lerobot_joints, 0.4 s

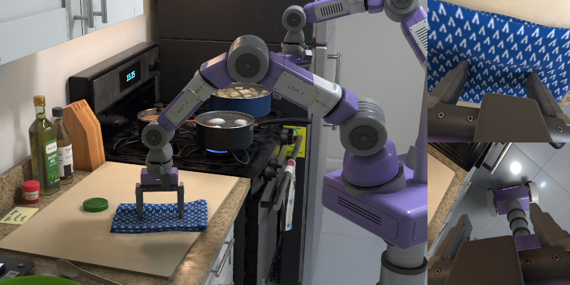R joints -33 39 9 83 -21 74 49, 421 83 273, 0 0 -100, 0 -100 0, 94. L joints 48 37 -6 86 -12 42 -72, 331 575 29, 0 0 -100, -46 -89 0, 94. Torso joints 320. Camera -984 1217 731, 81 -49 -33, -52 -85 0
{"right_j1.pos": -33.0, "right_j2.pos": 38.6, "right_j3.pos": 8.7, "right_j4.pos": 82.8, "right_j5.pos": -21.5, "right_j6.pos": 73.6, "right_j7.pos": 49.3, "right_grip.pos": 100, "left_j1.pos": 48.1, "left_j2.pos": 37.3, "left_j3.pos": -6.4, "left_j4.pos": 85.7, "left_j5.pos": -12.2, "left_j6.pos": 41.6, "left_j7.pos": -72.0, "left_grip.pos": 100, "t1.pos": 319.6}

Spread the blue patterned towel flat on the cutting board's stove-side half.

{"right_j1.pos": -33.0, "right_j2.pos": 38.7, "right_j3.pos": 8.7, "right_j4.pos": 82.7, "right_j5.pos": -21.5, "right_j6.pos": 73.6, "right_j7.pos": 49.3, "right_grip.pos": 100, "left_j1.pos": 45.6, "left_j2.pos": 38.1, "left_j3.pos": -10.2, "left_j4.pos": 84.9, "left_j5.pos": -8.5, "left_j6.pos": 41.5, "left_j7.pos": -58.3, "left_grip.pos": 100, "t1.pos": 319.5}
